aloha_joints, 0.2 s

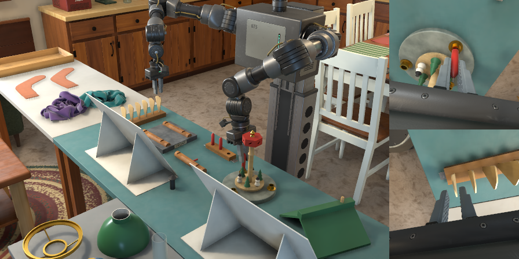R joints 111 60 -128 120 -68 0 -122, 419 -413 140, 0 0 -100, 100 -3 0, 20. L joints 100 20 -128 103 -66 -2 -106, 502 242 83, 2 21 -98, -99 11 0, 13. Torso joints 727. Base. Camera 1530 1144 912, -58 -67 -46, -75 66 -1
[1.742, 0.343, -2.228, 1.798, -1.157, -0.027, -1.847, 0.12, 1.945, 1.045, -2.232, 2.089, -1.191, 0.001, -2.133, 0.18, 0.727, 0.000, 0.000, 0.000]

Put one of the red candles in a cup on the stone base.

[1.719, 0.338, -2.234, 1.784, -1.146, -0.044, -1.851, 0.00, 1.946, 1.045, -2.232, 2.089, -1.191, 0.001, -2.132, 0.18, 0.727, 0.000, 0.000, 0.000]
